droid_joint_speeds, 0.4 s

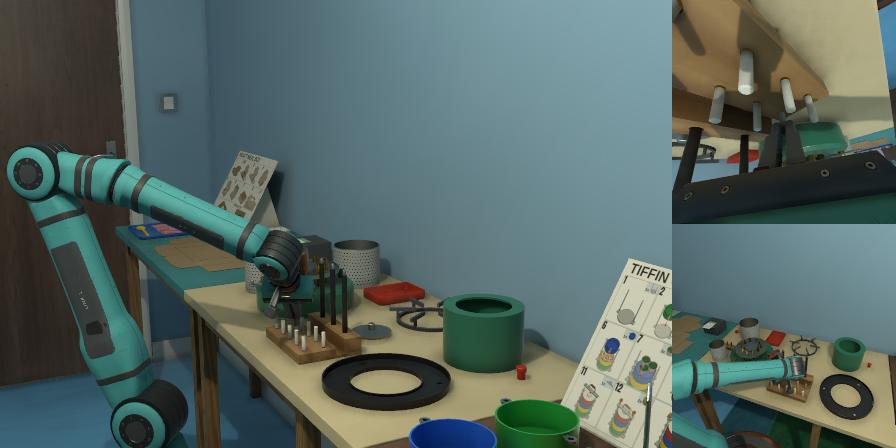R joints 56 -25 138 42 75 -108, 350 -170 54, 51 39 -77, -61 79 0, 7. Camera -799 -1504 614, 68 71 -20, 72 -70 -2

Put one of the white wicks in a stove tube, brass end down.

[-0.04, -0.06, -0.16, -0.03, 0.14, 0.18, 1.00]
